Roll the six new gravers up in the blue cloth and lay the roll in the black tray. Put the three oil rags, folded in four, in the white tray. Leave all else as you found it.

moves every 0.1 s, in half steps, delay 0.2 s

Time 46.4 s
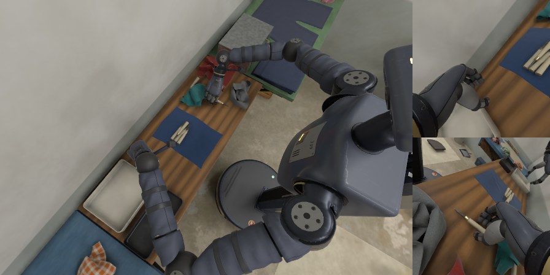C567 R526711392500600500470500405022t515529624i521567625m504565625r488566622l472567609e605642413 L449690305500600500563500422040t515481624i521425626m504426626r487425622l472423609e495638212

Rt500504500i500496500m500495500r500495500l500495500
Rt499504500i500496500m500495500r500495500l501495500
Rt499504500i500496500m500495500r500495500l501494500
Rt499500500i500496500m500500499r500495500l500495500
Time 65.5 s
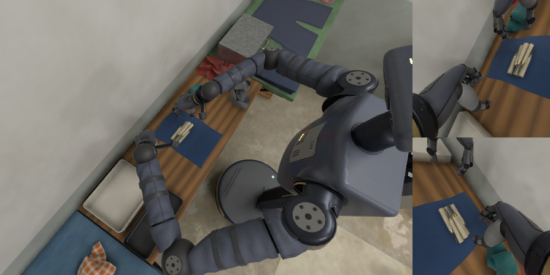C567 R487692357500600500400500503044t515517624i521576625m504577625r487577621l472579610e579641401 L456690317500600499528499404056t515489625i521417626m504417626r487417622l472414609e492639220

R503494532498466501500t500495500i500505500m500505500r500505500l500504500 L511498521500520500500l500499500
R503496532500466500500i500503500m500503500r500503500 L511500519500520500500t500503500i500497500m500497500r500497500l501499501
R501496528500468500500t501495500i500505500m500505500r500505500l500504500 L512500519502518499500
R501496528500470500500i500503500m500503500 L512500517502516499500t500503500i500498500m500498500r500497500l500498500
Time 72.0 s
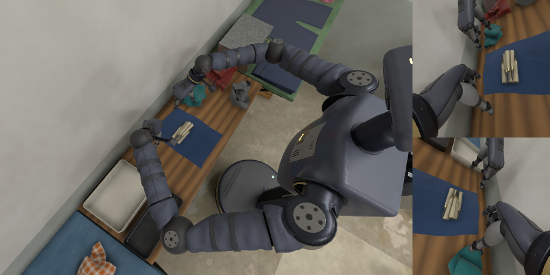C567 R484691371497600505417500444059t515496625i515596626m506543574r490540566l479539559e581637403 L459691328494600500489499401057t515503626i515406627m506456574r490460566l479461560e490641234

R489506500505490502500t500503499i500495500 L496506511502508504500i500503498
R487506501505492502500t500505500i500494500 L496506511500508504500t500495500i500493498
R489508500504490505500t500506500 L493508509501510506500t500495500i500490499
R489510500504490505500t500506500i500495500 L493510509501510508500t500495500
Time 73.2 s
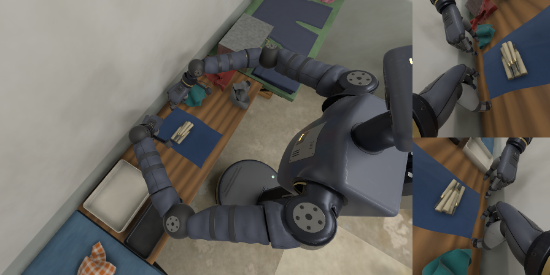C567 R477697371486598513431500428034t515512624i515580625m506543575r490540566l479539559e575639398 L454697336481598506468499405047t515489624i515399625m506456574r490460566l479461560e491644243

R493514503503496503500t500504500 L494514507502504504500t500499500i500503501
R493516503502496504500t500504500i500495500 L494516507502504504500t500494499i500510502m500500498r500500498l500500498
R493524503502496504500t500504500i500497500 L495522509502504504500t500498500i500506500m499500500r500501500l499500500e503502512
R492530506503496503500t500504500i500496500 L495530509502504504500t500495500i500508499m500500501r500500501
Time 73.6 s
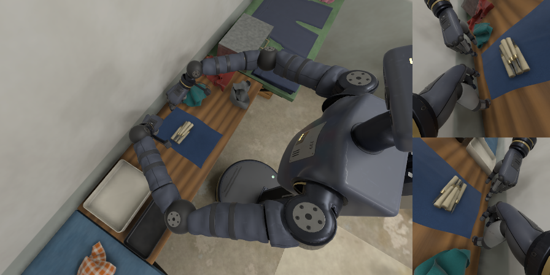C567 R475700372483598515434500425027t515517624i515575625m506543575r490540566l479539559e574641396 L453700337479597508465500406042t515485624i515400626m506456574r490460566l479461560e492645245

R492534506t500504500 L492534508502504504500t500494501i500506499m500500501r500500501l500500501
R493536505501498502500t500504500i500496500 L493536505t500495500i500510499
R494530502502498504500t500504500 L496530506501502502500t500499500i500511500
R496522502t500502500i500497500m500500499 L497520503t500498500i500512500
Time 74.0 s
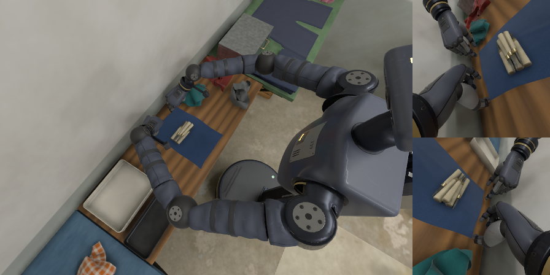C567 R473707373481597516436500423021t515522624i515571625m506543575r490540566l479539559e572645392 L451707339477597509462500408030t515479625i515411626m506456574r490460566l478461560e493648249

R500510500t501509498i501491498m500500497r500500498l500500498 L501510502t500498500i500512500
R500502500t500502500i500498500m500500499r499500500l500499500 L500504500501500502500i500511500
Rt500507499i500494499m500500499r500500499l500500499 Lt500497499i500504499
Rt499497501i499505501m500500502r500500501l500500501 Lt501489497i501509498m500500498r500500498l500500498
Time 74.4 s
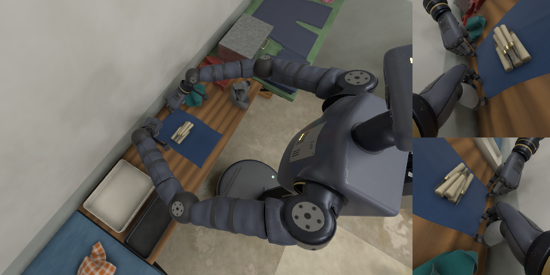C567 R472711374480597516436500423011t516528623i516564624m506543573r490540565l479540558e572646391 L451711340476597510461500408020t515476625i515426625m506456574r490460566l479461560e494649251

Rr500500501 Lt500499500i500503500m500501500r499500500l501500500
R502504499 L504504498t501494499i501509499m500500498r500500499l500500499
R502508499 L505508496t499505501i499498501m500500501r500500501l500500501
R503508501 L503508497
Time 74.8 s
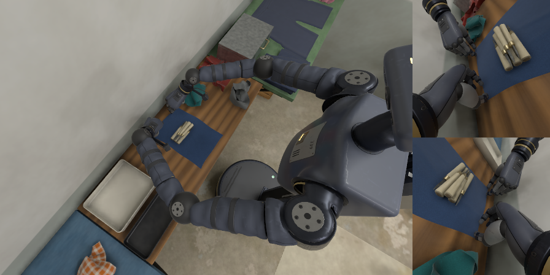C567 R472711373480597516436500423014t515527624i515568625m506543574r490540566l479539559e572647391 L451711340476596510461500408010t515471623i516434625m506457573r490460565l479461559e494649250

R500506500 L502506499i499495501
R500506500 L500508500t500502501i499495501
Li499494501
R501508502t501499500
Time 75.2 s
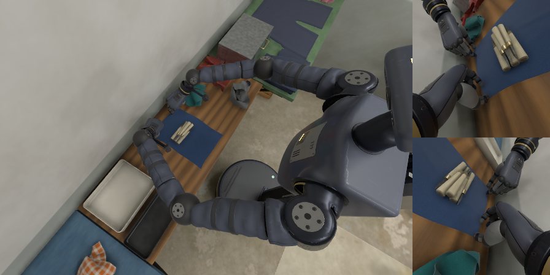C567 R472712373480597516436499423015t515526624i515568625m506543574r490540566l479539559e572647391 L451712339475596510461500408013t515474624i515435624m506457574r490460566l478461559e494650250

Rt501501500 Lt500499500i500497501
R498508501t501505499i500496499m500500499r500500499 L499510503t501495499i501504500r500500499
R497508499t501511498i501490498m500500497r500500497l500500498 L500510504t501490498i501509498m500500497r500500497l501500498
R497508497t502518495i502484495 L502508504t502483495i502516495
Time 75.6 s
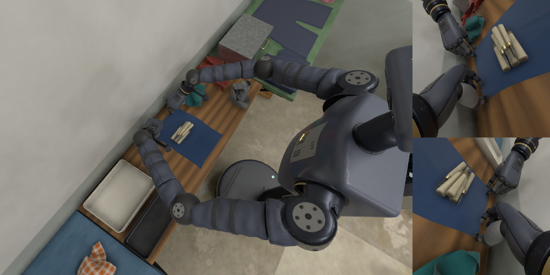C567 R472712373479597516436499423015t514526624i515568625m506543574r490540566l479539559e572647390 L451712339475596510461500408014t515474624i515432625m506457574r490460566l478461559e494650250

R497506497t503520494i503483494m500500497r500500497l501500497 L501508502t502481494i503519494m500500497r500500497l501500497
R497506497t502515495i502487495m500500497r500500497 L501508502m500500497r500500497
R498504496i501492498m500500497l501501498 L502504504t501491498m500500497r500500497l501500498
R498504496500498500500i501491497m500500497r500500497l501501498 L502504506t501491497i501507497m500500497r500500497l500500498
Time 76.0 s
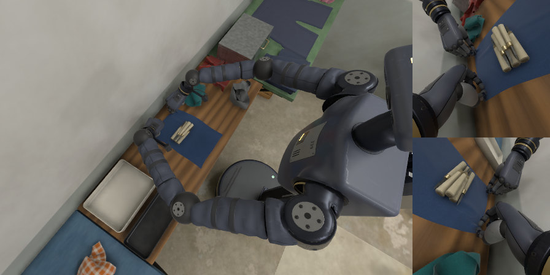C567 R472712373480597516436500423000t516540621i517555621m506543571r490540563l479539557e571647390 L452712340476596510461500408000t516459620i517448621m507457571r490460563l479461557e494650251

R496504495t502511497i502490497m500500497l500500498 L501506506t501490497i501508497m500500497r500500497l500500498
R496506495t502512496i502489496m500500497r500501497l500500498 L501506506t500507503i498490504m500500506r500500506l500500504
R496506495t502513496m500500497l500500498 L501508506t501500501i500497502m500500505r500499505l500500504
Rt502514495i502488495m500500497r500501498l500501498 Lt500505503i499493503m500500506r500499506l500500505
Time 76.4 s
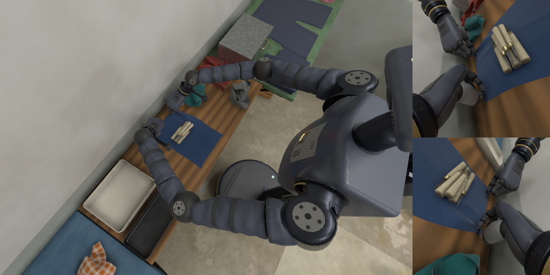C567 R471712372479597516437500423000t516540622i517554622m506544567r490540560l479540554e570647389 L452712341475596510461499408000t515458621i517448622m507456567r490460559l479461554e494650252

R497508497m500501498r500501498l500501498 L502510504t500501501i499496502r500499502l500500502
R494508496m500501498 L502510506t501493498i501504499m500500499r500500499l500500499
Rm500501499r500501499l500501499 L500510504t502484494i502514495m500500497r500500497l501500497
Rr499502499 Lt502482493i502514494
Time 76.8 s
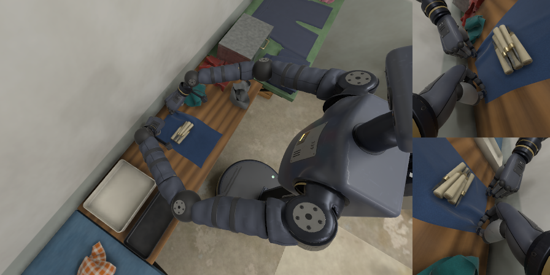C567 R471712372479596516437499423000t516540622i518554623m506544564r490541557l478541552e570647388 L452712342475596510461500408000t515461623i516445624m507457574r490460566l479461560e494650252

L500508500t502485494m500500497r500500497l501499497
R499508498i501487495 Li502512494m500500497r500500497
Lt500503502i499495502m499500504r500500503l500500503
Rt501515495 Lt500501502i499497503
L497510499
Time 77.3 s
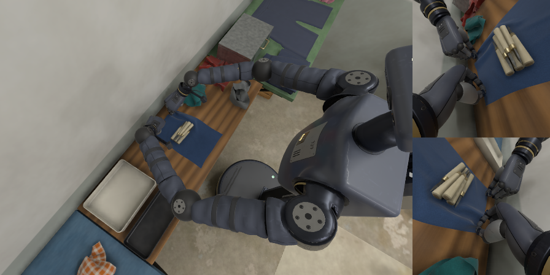C567 R470712371479597516437499423000t516540622i518554623m506545563r490543556l478542551e570647388 L453712343475596510461500408000t515457622i517448623m507456569r491460561l479460555e495650253

Rt501516494i501487494 Lt501498501i500500502
Ri501486494 L497512499t501495500i500502500
Lt501494500i501503500
Li501504499
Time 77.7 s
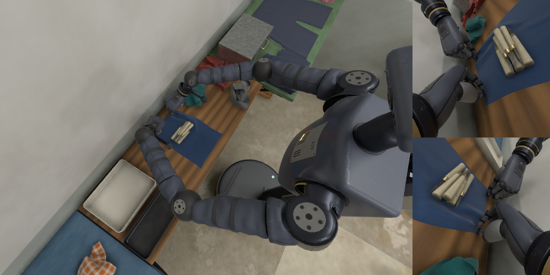C567 R471712371479596516437499422000t515540623i517554623m506545563r490543556l478542551e570647388 L453712343475596510461500408000t514459625i517448625m506457574r491460566l479461559e495650253

L497512499499502498500t501500500i500497500
L499506498498506494500t501507499i499495500
L501500497494510492500t501503498i499499500
L502498499495508493500t501509497i499495499
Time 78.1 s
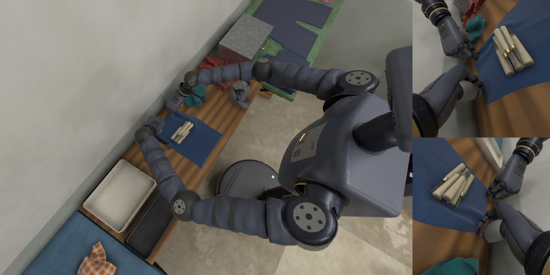C567 R470712371479597516437499422000t515540623i517554623m506545563r490543556l478542551e570647388 L453712342476597511460500408000t514458625i517446626m506457574r491460566l479461559e494650253

L500498500498504496500t500505499
L500500500t500506501i499494500
L500500500t500505501i499493500
L500500500499500498500i499495501
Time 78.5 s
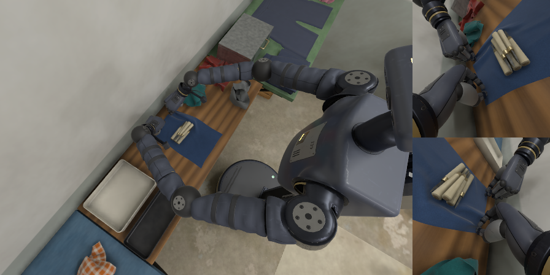C567 R470712371479597516437499422000t515540623i517554623m506545563r490543556l478542551e570647388 L453711342481598509456500410002t515466623i516442625m506456575r491460566l479461559e494649255

L500502500t500504500i500495500
Lt500503500i500496500
L500502500t500504500i500496500
L500500500t500504500i499495500
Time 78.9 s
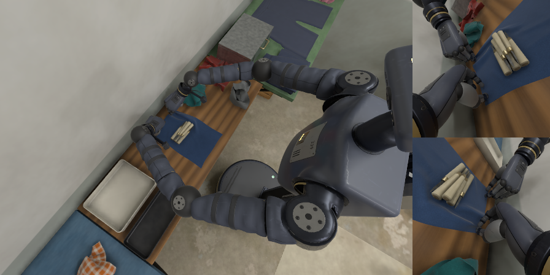C567 R470712371479597516437499422000t515540623i517554623m506545563r490543556l478542551e570647388 L454711342481598509456500410009t515471624i516436625m506456575r491460566l479461559e494649255

Lt500504500i499495500
Lt500504500i500495500
Li500497500
hold
